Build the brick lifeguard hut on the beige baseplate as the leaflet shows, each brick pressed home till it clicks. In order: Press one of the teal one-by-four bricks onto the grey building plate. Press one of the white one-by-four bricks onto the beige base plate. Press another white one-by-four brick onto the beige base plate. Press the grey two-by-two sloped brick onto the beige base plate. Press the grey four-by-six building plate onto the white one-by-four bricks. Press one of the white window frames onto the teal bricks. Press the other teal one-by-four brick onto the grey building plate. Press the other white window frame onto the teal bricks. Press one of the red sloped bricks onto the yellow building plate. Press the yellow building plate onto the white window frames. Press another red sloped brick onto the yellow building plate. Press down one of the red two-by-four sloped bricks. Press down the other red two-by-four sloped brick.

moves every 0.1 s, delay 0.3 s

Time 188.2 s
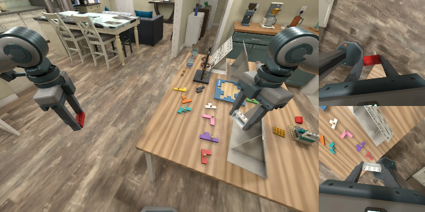C545 R576590323500600500527500404063e652539289 L426590322500600500473500596063e350535286 E500545

B478462512
B477459513
B475457515
B474454516
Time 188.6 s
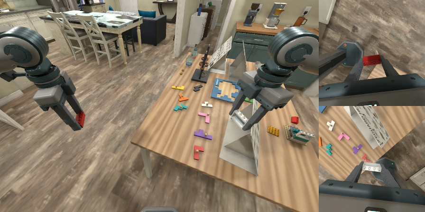C545 R576590323500600500527500404063e652539289 L426590322500600500473500596063e350535286 E500545

B472451516
B471449517
B470447518
B469444519
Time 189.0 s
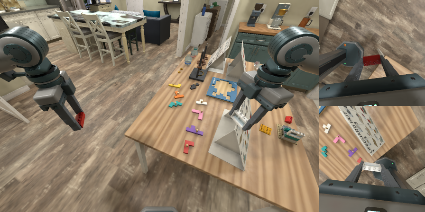C545 R576590323500600500527500404063e654539288 L426590322500600500473500596063e352535283 E500545

B467442519
B466441519
B466439520
B465438521
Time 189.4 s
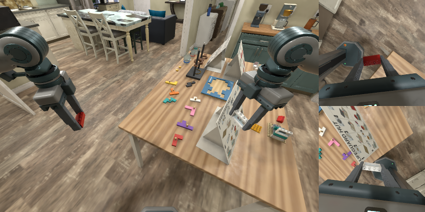C545 R576590323500600500527500404063e655539289 L426590322500600500473500596063e352535283 E500545

B464437521
B464436521
B464435522
B463435522
